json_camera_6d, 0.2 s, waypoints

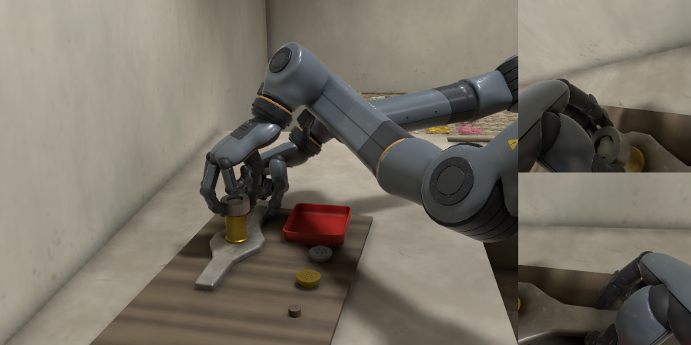R -1 67 1006, -18 97 -17, -86 -7 51, 14, tips 17 24 123, 25 64 125, 6 45 64, -14 43 57. L -38 45 881, 3 94 34, 88 -19 44, 38, tips 17 -18 123, 26 -73 125, 6 -73 125, -13 -42 57. Base. Camera 1230, -4 -94 -34
{"right": {"position": [-0.001, 0.067, 1.006], "rotation": [-0.486, -0.234, -0.842, -0.856, -0.068, 0.513], "gripper": 0.014, "thumb": [0.017, 0.024, 0.123], "index": [0.025, 0.064, 0.125], "middle": [0.006, 0.045, 0.064], "ring": [-0.014, 0.043, 0.057]}, "left": {"position": [-0.038, 0.045, 0.881], "rotation": [-0.478, -0.285, 0.831, 0.878, -0.190, 0.439], "gripper": 0.038, "thumb": [0.017, -0.018, 0.123], "index": [0.026, -0.073, 0.125], "middle": [0.006, -0.073, 0.125], "ring": [-0.013, -0.042, 0.057]}, "base": [0.000, 0.000, 0.000]}

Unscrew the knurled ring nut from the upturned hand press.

{"right": {"position": [-0.001, 0.069, 1.006], "rotation": [-0.486, -0.233, -0.842, -0.856, -0.069, 0.513], "gripper": 0.000, "thumb": [0.022, 0.050, 0.115], "index": [0.023, 0.039, 0.114], "middle": [0.006, 0.045, 0.064], "ring": [-0.013, 0.043, 0.057]}, "left": {"position": [-0.038, 0.044, 0.882], "rotation": [-0.477, -0.284, 0.832, 0.878, -0.190, 0.439], "gripper": 0.024, "thumb": [0.017, -0.022, 0.123], "index": [0.026, -0.070, 0.124], "middle": [0.006, -0.070, 0.124], "ring": [-0.013, -0.041, 0.058]}, "base": [0.000, 0.000, 0.000]}
